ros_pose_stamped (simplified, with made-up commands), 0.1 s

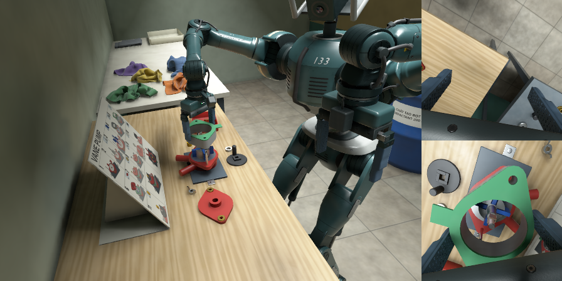R 448 -141 144, 0 -1 -100, 96 28 0, 105. L 406 389 290, 0 0 -100, 0 100 0, 110. Base. Camera 850 689 624, -41 -77 -49, -86 50 -8
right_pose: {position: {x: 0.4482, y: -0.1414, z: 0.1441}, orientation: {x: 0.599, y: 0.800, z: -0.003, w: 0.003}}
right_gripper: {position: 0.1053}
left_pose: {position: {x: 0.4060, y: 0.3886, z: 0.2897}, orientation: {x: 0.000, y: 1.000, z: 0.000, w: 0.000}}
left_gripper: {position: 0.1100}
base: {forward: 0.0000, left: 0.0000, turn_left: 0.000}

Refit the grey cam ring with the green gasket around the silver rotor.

right_pose: {position: {x: 0.4477, y: -0.1404, z: 0.1381}, orientation: {x: 0.600, y: 0.800, z: -0.003, w: 0.004}}
right_gripper: {position: 0.0953}
left_pose: {position: {x: 0.4056, y: 0.3889, z: 0.2894}, orientation: {x: 0.000, y: 1.000, z: 0.000, w: 0.000}}
base: {forward: -0.0002, left: -0.0002, turn_left: 0.000}
